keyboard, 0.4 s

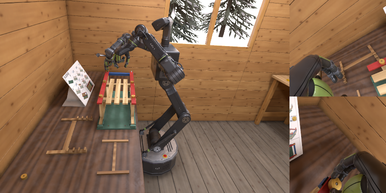R -316 613 1591, 0 100 0, -35 0 94, 17, tips 13 31 124, 24 60 124, 5 65 125, -10 42 56, -22 41 51. L -112 351 995, -1 100 -1, 96 1 27, 33, tips 16 -23 124, 24 -71 126, 7 -71 125, -10 -40 66, -21 -39 60. Base. Camera 831, 4 48 87, 100 -7 0

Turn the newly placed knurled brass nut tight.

R> z13 thumb -5 -20 3 index 1 13 1 middle 0 14 2 ring 0 -1 2
